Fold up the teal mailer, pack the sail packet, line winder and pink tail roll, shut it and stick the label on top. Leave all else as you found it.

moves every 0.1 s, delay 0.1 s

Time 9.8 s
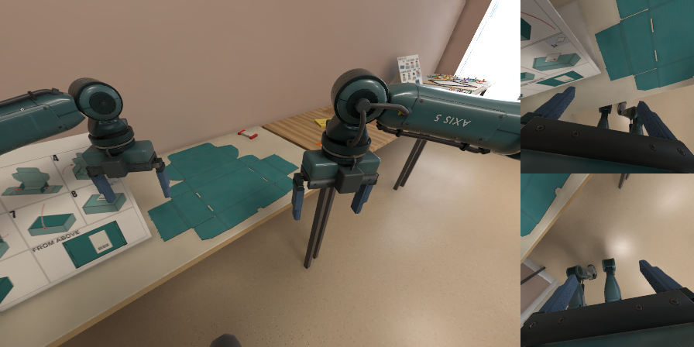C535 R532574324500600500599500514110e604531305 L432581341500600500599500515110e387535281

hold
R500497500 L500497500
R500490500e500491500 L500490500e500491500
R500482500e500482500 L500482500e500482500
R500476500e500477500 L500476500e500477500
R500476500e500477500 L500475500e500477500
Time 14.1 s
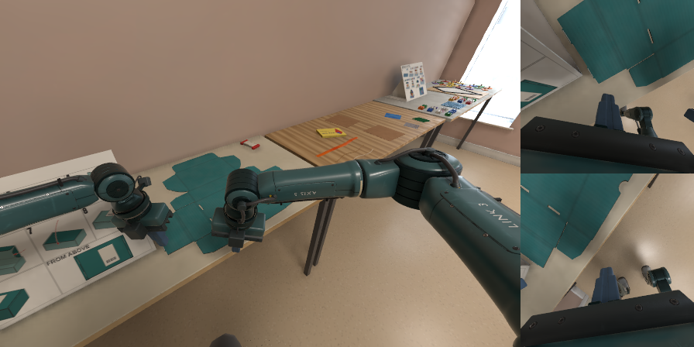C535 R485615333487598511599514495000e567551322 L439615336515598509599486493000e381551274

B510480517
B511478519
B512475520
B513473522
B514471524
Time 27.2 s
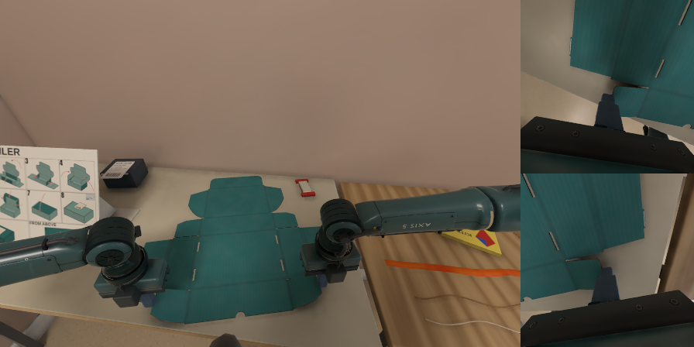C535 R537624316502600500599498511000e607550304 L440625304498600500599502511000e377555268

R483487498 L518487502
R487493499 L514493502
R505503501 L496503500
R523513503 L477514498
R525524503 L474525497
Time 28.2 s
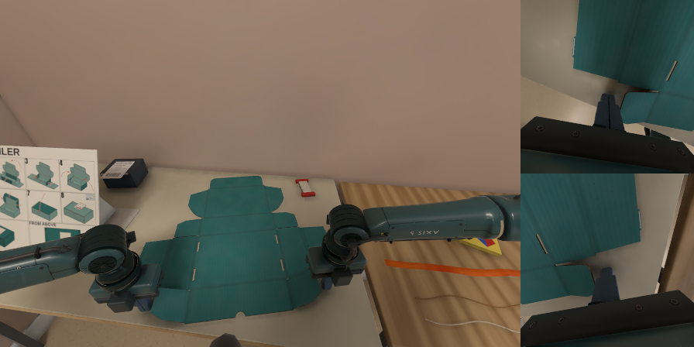C535 R541630316500600500599500511000e610552300 L437630304500600500599500511000e375556264

R493498499 L508500501
R486495498500501500500 L515498502500501500500
R486492499 L515493502
R490488499 L511488502
R488487499500500504500 L513486501501501496500
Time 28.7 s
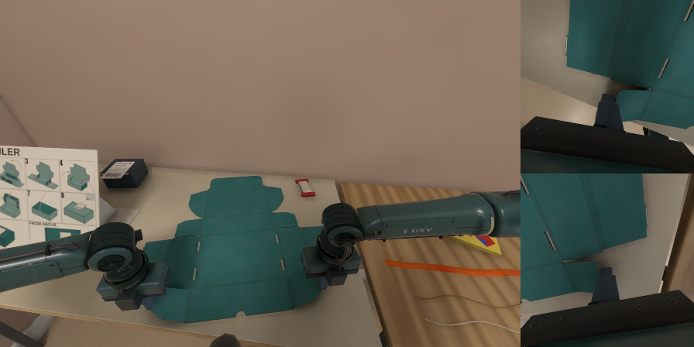C535 R537628316501600500600499510000e607552303 L441628304499600500599500510000e377556267

R485487499499500506500 L515486501501500493500e500494501
R483488498499500508500 L517487501500500492500
R481489498500500508500 L518488501500500493500
R481491498500500508500e496496503 L520490502501500493500
R480493498499500507500e494498505 L521492502501500493500
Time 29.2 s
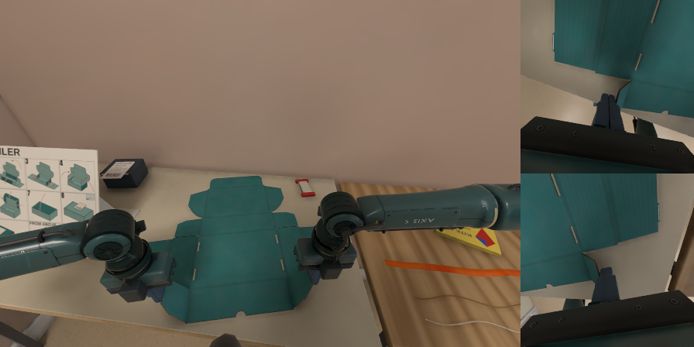C535 R530621315491600499599509510000e607550303 L448621305509600501599491510000e377554268

R480497498499500506500e492502506 L521497502500501493500
R478501498499500505500 L522501502500501494500
R477505498500500504500 L523505502501500496500
R477507498500500503500 L524507503
R479511498500500502500 L521510502500500499500
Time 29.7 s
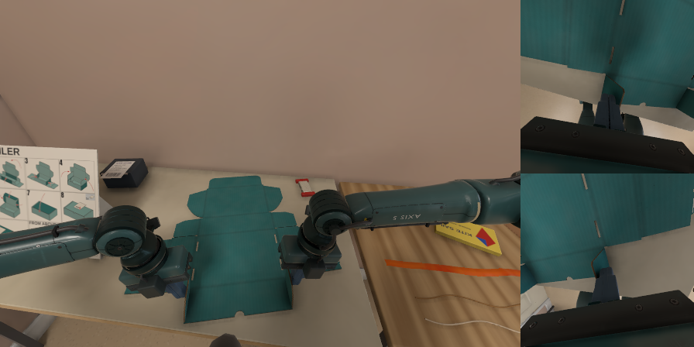C535 R519619314481598498598519510000e602551307 L460619306520598502598480510000e381556273

R481514498 L519514502
R485516498 L515517502
R488518499 L511518501e509509507
R493518499 L506517501e506506504
R497515500 L503515500
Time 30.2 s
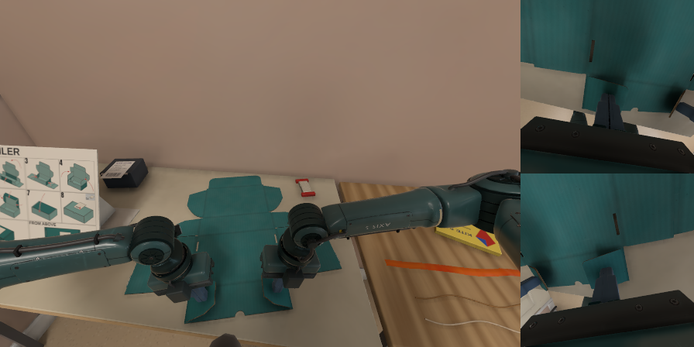C535 R509627313480598498597520510000e593556312 L469627307520598502597479510000e387561279

R500509500 L501510500
R500504500
hold
R501501500 L499502499
R506488501500500498500 L495489499499500502500
R514474502500500495500 L487475498499500504500
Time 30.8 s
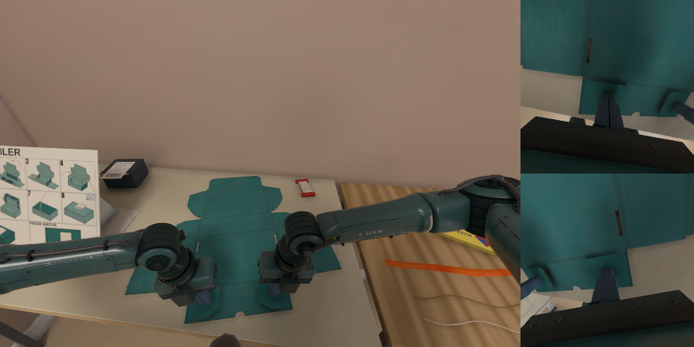C535 R509630313480598498597520510000e592558312 L470630307521598503597479510000e388563280

R527466504501500492500 L473467499500500508500
R540471508501500488500 L460471500499500512500
R546482517501500488500 L452481508499500512500
R543494527501500490500 L452493518498500510500e486485487
R531504539500500494500 L461503532e495490496
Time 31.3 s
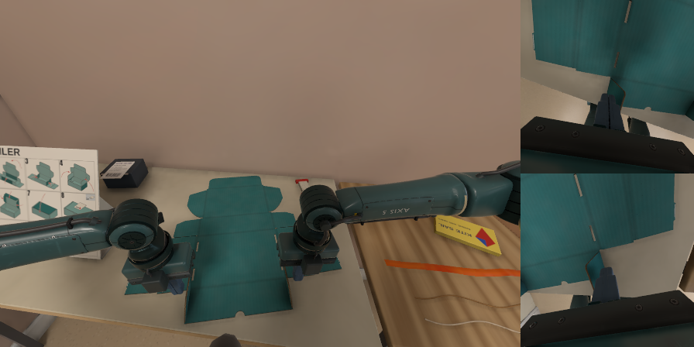C535 R524617317495600500599505510000e600548309 L454617308506600502599494510000e382554276

R517508548500500497500e498496502 L473508543
R510511552 L479511549500500501500
R508511553 L481511550
R508511552 L482511549
R508510552 L482510549
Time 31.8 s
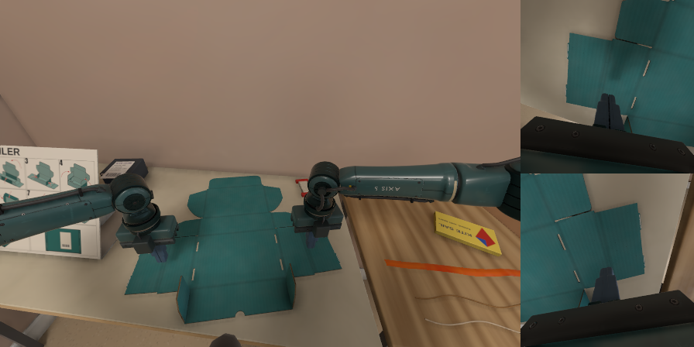C535 R535621342501600499600500510000e599548309 L438621330500600500599500510000e385552278

R508510552 L482510550
R508511552 L482511549
R506515544 L485515542
R504517533 L489517531
R502518518 L494518517
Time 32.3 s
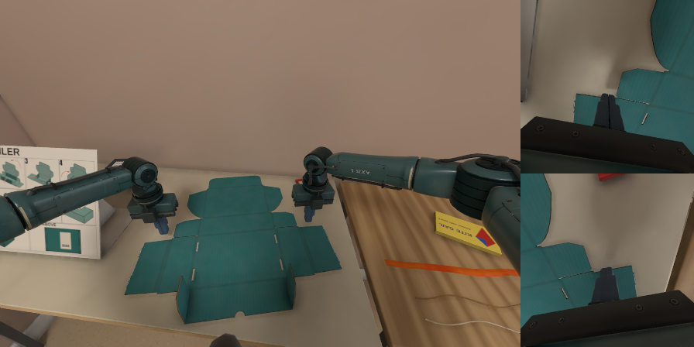C535 R539627368501600499600500510000e588552315 L429627355500600499600500510000e396556288

R500517507 L498517507
R500511500 L500511501
R500505499 L501504500
hold
hold
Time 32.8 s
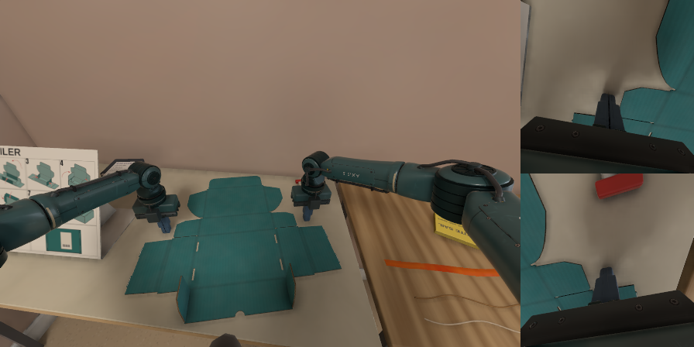C535 R540632373500600500600500510000e584555317 L427632360500600500600500510000e400559291

R488504500499499500500 L506503501500499500500e503498503
R478502501 L511502501500498500500
R475502500500498501500 L515502502
R481502499 L513502501
R489502498 L512502501
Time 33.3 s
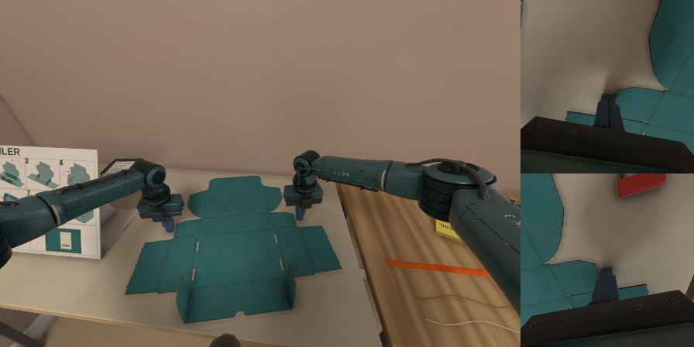C535 R533632373501600500599499511000e579556318 L431632360500600501599500512000e402559292

R491502498 L508502501
R490499498 L508499501
R490495498 L508495501
R490490498 L509490501
R489485498 L511485501
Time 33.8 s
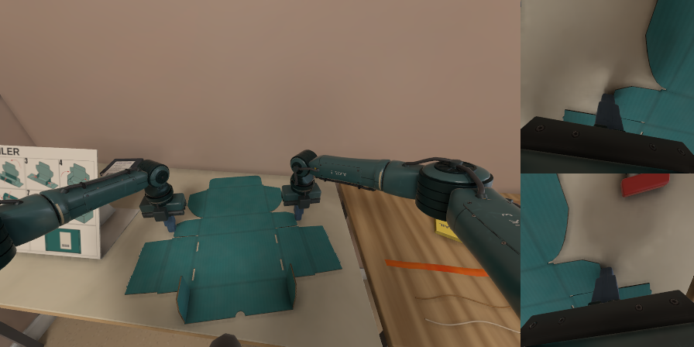C535 R532631373502600500599498511000e578555318 L432631360498600500599502512000e403558292

R487482498 L513482501
R486480498 L514480502
R483480498 L517480502
R482483497 L519483502
R482487497 L519487502
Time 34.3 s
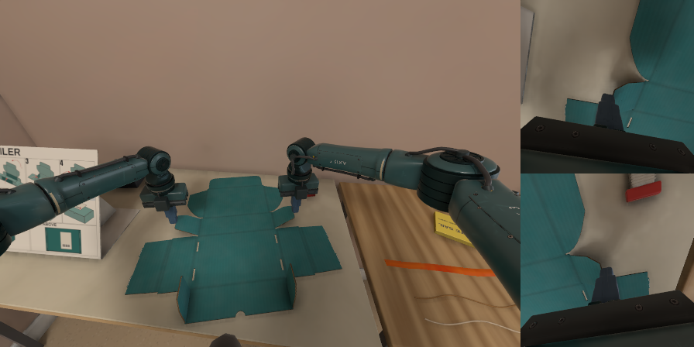C535 R528621373502600500599498512000e578551320 L435621361498600500599502512000e403555294

R486493498 L515493502
R504504500 L497504499e496499498
R523515502 L477515497e488503493
R526525503 L473525497
R517531502 L483531498
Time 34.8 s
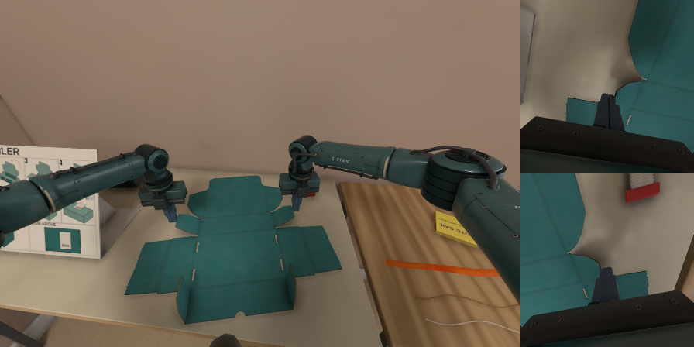C535 R529621372500600500599500512000e579550319 L435621360500600500599500512000e402553293

R508523501 L491523499
R502508500 L497508500
hold
hold
R493501499 L508500501
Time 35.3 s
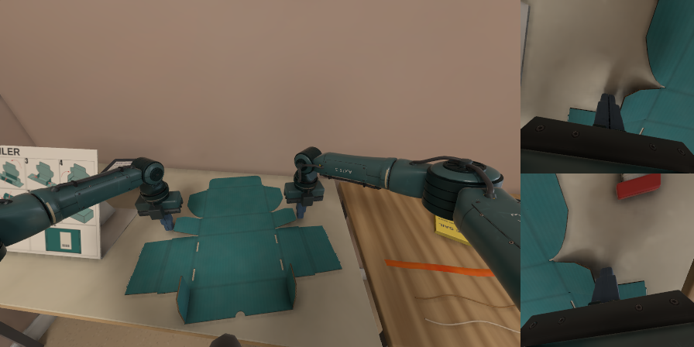C535 R534629373500600500599500512000e581554318 L430630360500600500599500512000e401557292

R486500498 L515498501
R486494498 L515493501
R490488498e497491502 L511488501500500499500
R487485498500500503500 L513485501500500496500
R485485498499500506500 L515485502501500494500
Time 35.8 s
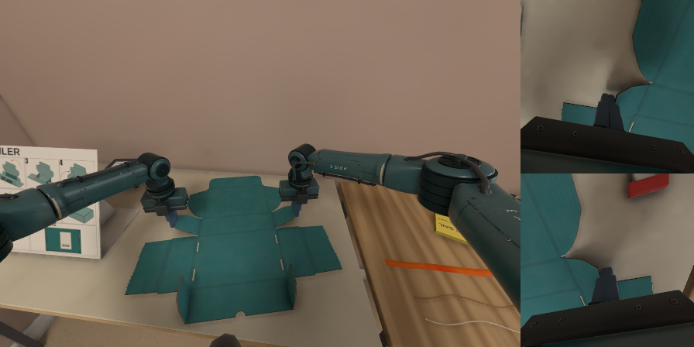C535 R529626372500600500599500511000e578553319 L435626360501600500599499512000e402556293

R482485498499500508500 L517486502501500493500
R481487497499500508500 L518488502501500493500
R480489497499500507500 L520490502501500493500
R480491498499500507500 L521492503501500493500e504497503
R478496498499500506500 L521496503501500493500
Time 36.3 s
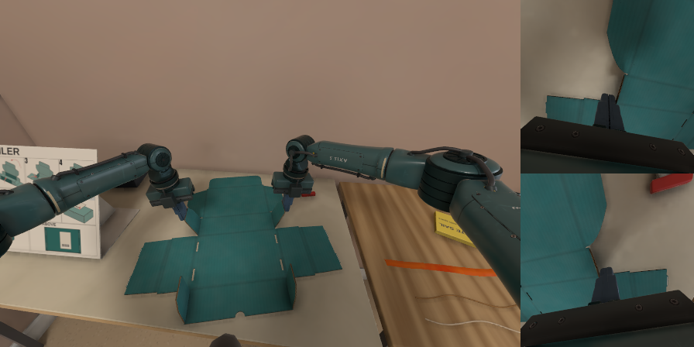C535 R520619371487599498599513511000e578551319 L445619361513599502598487512000e402555293

R478501497500500505500 L521501503501500495500
R477505497500500504500 L522505502500500496500
R477507497500500503500 L523507502500500497500
R479511498 L521511503
R481514498 L519514503
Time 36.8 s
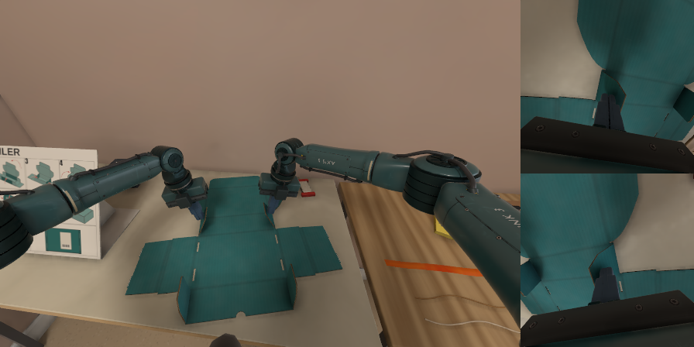C535 R508621370480598498597520511000e573553320 L456621362521598503597479512000e407557295

R484517498 L516517502
R489518498 L511519501
R493518499 L506518501
R497516500 L502516500
R499510500 L501510500
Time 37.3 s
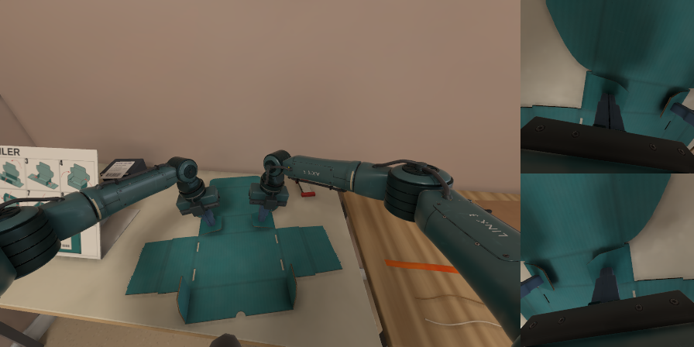C535 R501629369480598498597520511000e566558321 L463630363521598503597479512000e413562297

hold
R501504500499500500500
R502502500 L499502500
R506489501500500498500 L495489499499500502500
R514474502500500495500 L487474498499500504500e490480501
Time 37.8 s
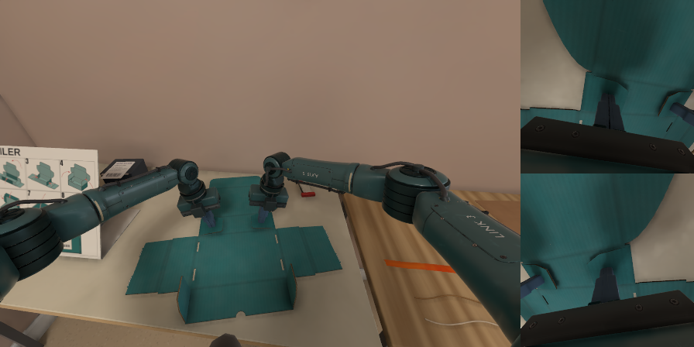C535 R502630369480598497597520511000e566559321 L463630363521598503597479512000e414562297

R527466502501500492500 L473466495499500508500e484474499
R540470500502500489500 L461470491499500512500
R549483496501500488500 L454483485499500512500
R552495490501500490500 L453494478499500509500
R550504483500500494500 L455504471499500506500
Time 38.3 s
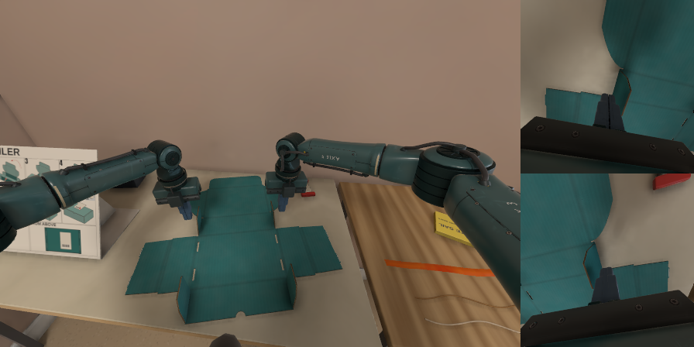C535 R520617368497600499599503511000e575549320 L444617358504600501599496512000e404552295

R547510478 L460510467
R545513475 L462513465e465499470
R545514474e542499477 L462514465e467499467
R544514474 L463514465
R542514475 L465515465
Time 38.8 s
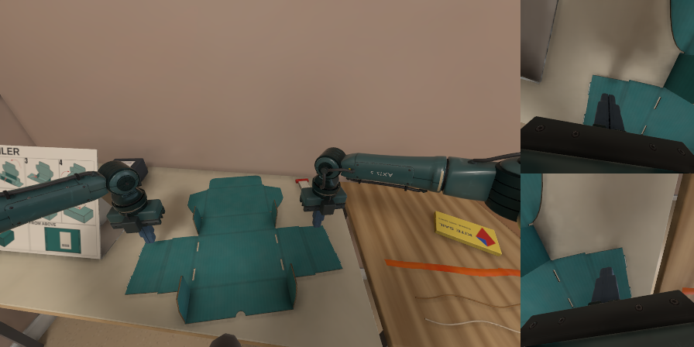C535 R545622356500600500599500511000e598548310 L423622340500600501599500512000e385552279

R535517479 L470516471
R526518485 L478518479
R514519492 L488519489
R505517497 L496517496
R500511500 L500510500
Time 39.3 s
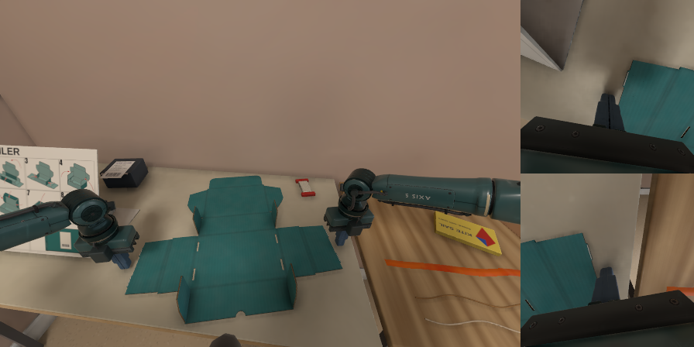C535 R559631347500600500599500512000e611550300 L411631329501600501599499512000e376554265

hold
hold
R497503500 L505503501
R493502499500500500500 L510503501
R489502499 L514502501
R486502498 L513502501
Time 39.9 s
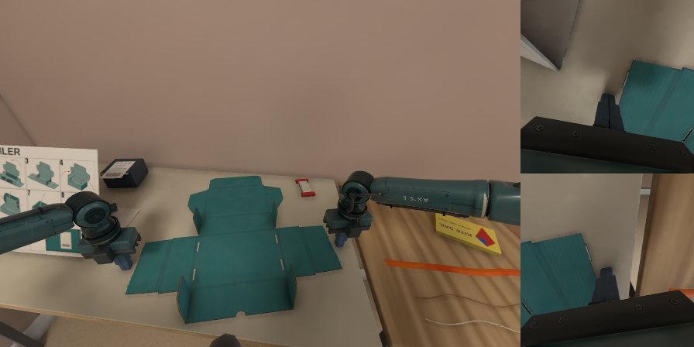C535 R559632348501600500599499511000e610551301 L412632329500600501599500512000e376555266

R487502498 L511502501
R490502499 L509502501
R491499499 L508499501
R491495499 L508496501500501499500
R491490499 L508490501
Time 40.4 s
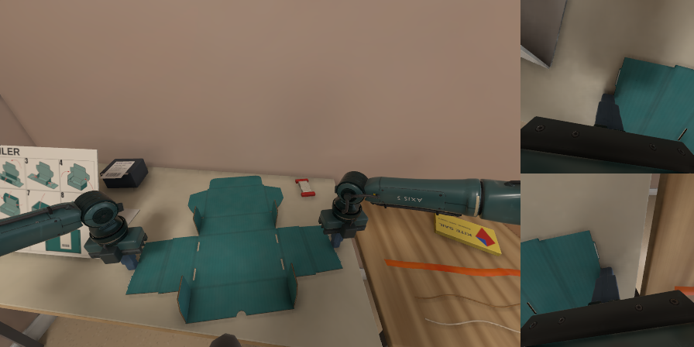C535 R556632347502600500599498511000e609551302 L416632329499600500599501513000e377555268

R490485499 L509484501
R488481499 L512481502e500491502
R486480499 L514480502e501490504
R483480498 L517481502
R481482498 L519482503
